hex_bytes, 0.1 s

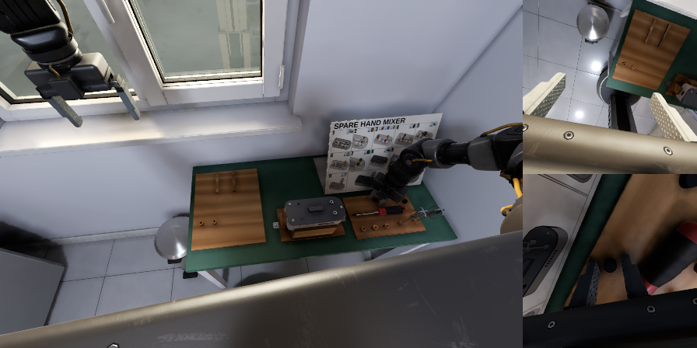R 461 779 392, 0 100 0, 75 0 -66, 30. L -334 320 358, 0 100 0, 98 0 18, 110. Base. Camera 801, 0 84 55, 100 0 0

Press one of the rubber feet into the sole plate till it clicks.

800800800800800800FFF800800800800800800000800800800
